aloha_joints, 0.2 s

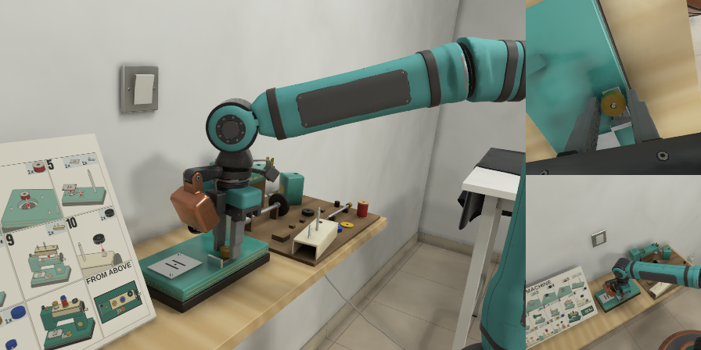R joints -37 -5 114 0 72 -51, 484 314 63, 0 0 -100, -100 4 0, 30. Base. Camera -19 846 405, 61 -75 -27, -76 -65 7
[-0.639, -0.094, 1.981, -0.003, 1.252, -0.894, 0.28, 0.000, 0.000, 0.000]

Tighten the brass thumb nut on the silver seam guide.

[-0.639, -0.094, 1.982, -0.002, 1.251, -1.505, 0.28, 0.000, 0.000, 0.000]
